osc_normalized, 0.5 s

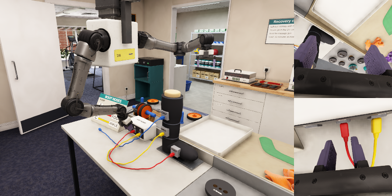R 95 6 891, 11 41 -91, 97 -25 1, 32. L 509 371 1334, 8 -5 -100, 97 24 7, 94. Base. Camera 890 -985 1517, -52 80 -30, 84 54 0

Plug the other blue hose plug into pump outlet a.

[-0.327, -0.141, 0.022, 0.007, 0.010, 0.522, 0.11, 0.000, 0.000, 0.000, 0.000, 0.000, 0.000, -1.00, 0.000, 0.000, 0.000]
